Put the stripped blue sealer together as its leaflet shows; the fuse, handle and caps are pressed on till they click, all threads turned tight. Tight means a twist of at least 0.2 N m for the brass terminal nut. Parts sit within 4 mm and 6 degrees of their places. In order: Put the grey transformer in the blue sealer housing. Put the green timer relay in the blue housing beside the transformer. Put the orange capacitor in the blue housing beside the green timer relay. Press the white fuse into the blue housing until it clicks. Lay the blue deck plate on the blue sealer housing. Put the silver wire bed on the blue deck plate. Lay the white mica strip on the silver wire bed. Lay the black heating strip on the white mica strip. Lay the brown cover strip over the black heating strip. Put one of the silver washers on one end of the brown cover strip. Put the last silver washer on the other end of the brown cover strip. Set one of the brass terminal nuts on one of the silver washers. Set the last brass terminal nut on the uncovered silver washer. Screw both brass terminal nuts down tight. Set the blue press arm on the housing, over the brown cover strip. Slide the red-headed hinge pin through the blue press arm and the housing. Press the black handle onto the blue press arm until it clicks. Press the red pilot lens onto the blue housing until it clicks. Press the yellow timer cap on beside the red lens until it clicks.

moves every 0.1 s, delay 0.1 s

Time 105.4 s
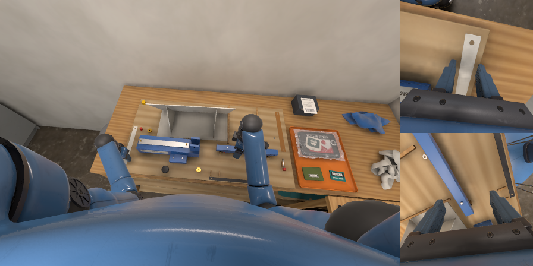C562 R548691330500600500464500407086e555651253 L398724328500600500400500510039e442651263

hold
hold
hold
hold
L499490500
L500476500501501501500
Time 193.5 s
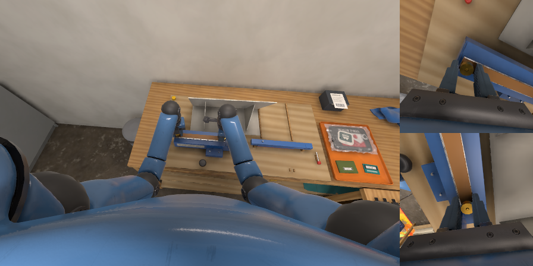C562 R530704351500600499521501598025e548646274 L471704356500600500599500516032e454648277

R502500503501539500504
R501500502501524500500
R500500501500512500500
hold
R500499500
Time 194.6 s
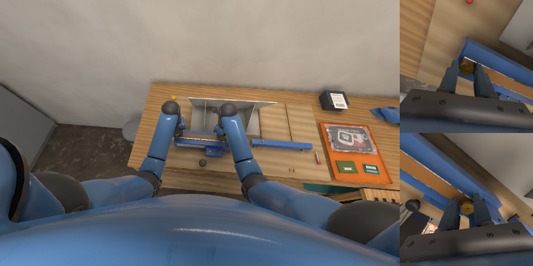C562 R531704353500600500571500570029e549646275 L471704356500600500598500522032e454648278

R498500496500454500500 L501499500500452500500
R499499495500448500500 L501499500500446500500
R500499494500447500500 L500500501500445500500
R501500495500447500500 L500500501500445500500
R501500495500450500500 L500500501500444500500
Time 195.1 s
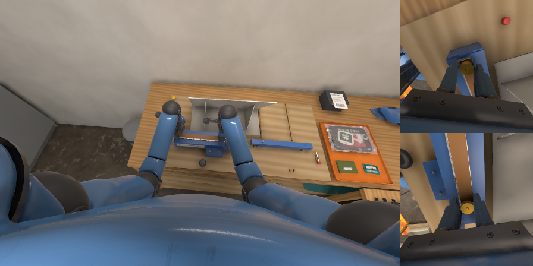C562 R530704350500600500495500600029e549646272 L471704356500600500546500589032e454648278

R501500496500462500500 L500500500500444500500
R501500498500477500491 L500500500500444500500
R500500500500496500500 L500500500500445500500
R499500501500514500500 L499500501500445499500
R499500503500532500500 L499500501500445499500
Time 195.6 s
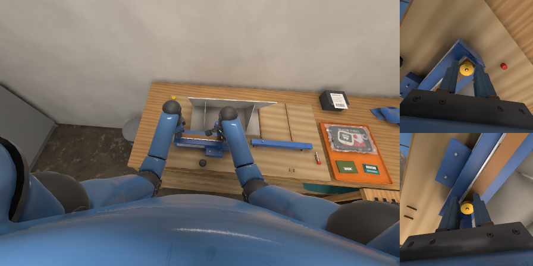C562 R530704349500600500443500582024e549647271 L471704357500600500445500583032e454648278

R499500504500546500500 L499499500500444500500
R500500505500552500496 L499499500500444500500
R501500505500553500500 L499500500500447500500
R502500505500553500500 L500500500500460500500
R502500504500551500500 L500500499500476500487
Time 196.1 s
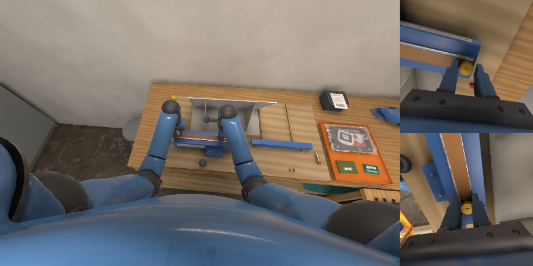C562 R530704351500600500521500598023e549646273 L471704357500600500400500494032e454648278

R502500503500539500500 L500500499500496500500
R502500501500523500510 L500500500500515500500
R500500500500504500506 L501499500500534500500
R499500498500486500500 L501499500500548500500
R498500497500467500500 L501499499500554500500
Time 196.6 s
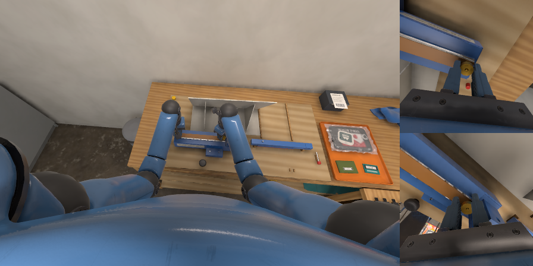C562 R531704353500600500571500571023e549646274 L471704357500600500400500500024e454648278

R498500495500453500500 L501499499500555500500
R499500495500448500500 L501499499500556500495
R500500494500447500500 L500499499500556500500
R500499495500447500500 L500499499500556500500
R501499495500450500500 L500499499500556500500
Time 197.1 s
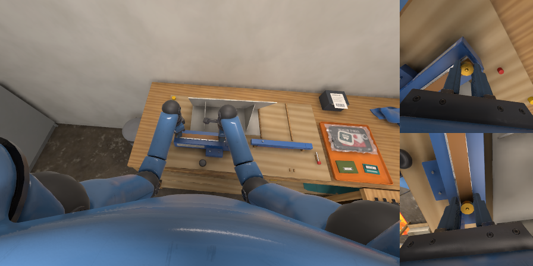C562 R530704350500600500495500600029e549646272 L471704356500600500450500587024e454648278

R501499496500462500500 L500499499500556501500
R501500498500477500490 L500499499500555501500
R500500500500496500500 L499499499500555500500
R499500501500514500500 L499499499500556500500
R499500503500532500500 L499499499500556500500
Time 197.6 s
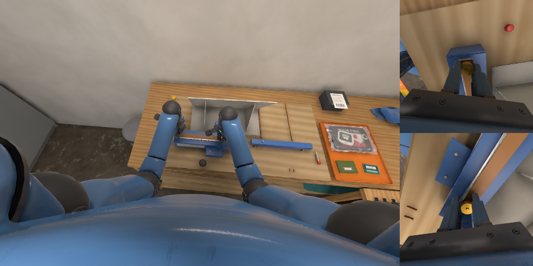C562 R530704349500600500443500582024e549647271 L471704356500600500551500586023e454648278

R500500505500546500500 L499499499500553500510
R500500505500552500500 L499499500500540500508
R501500505500554500500 L499499500500526500500
R502500505500554500500 L500499500500513500500
R503500504500551500500
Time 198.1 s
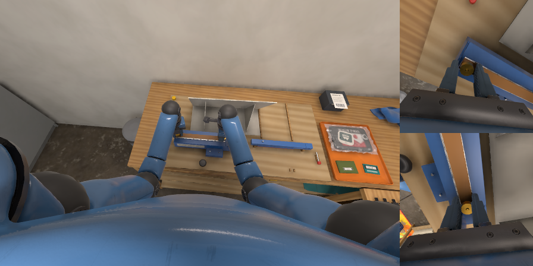C562 R530704351500600500521500598023e549646273 L471704356500600500598500520031e454648278

R503500503500538500500
R502500501500523500510
R501500500500504500506
R499500498499486499500
R499500496500467499500
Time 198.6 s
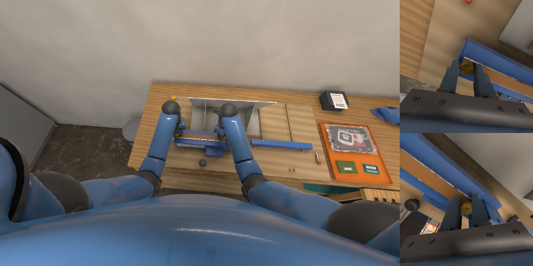C562 R531704353500600500571500571023e549646274 L471704356500600500599500516031e454648278

R498500496500453500500
R498500495500448500500
R499499495500447500500
R500499495500447500500
R501500495500450500500
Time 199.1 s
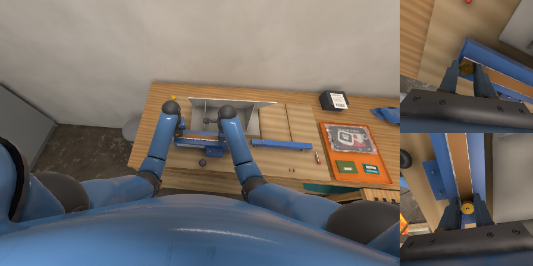C562 R530704350500600500495500600029e549646272 L471704356500600500599500517031e454648278

R501500496499462500500
R501500498499477500490
R501500500500496500500
R500500501500514500500
R499500503500532500500
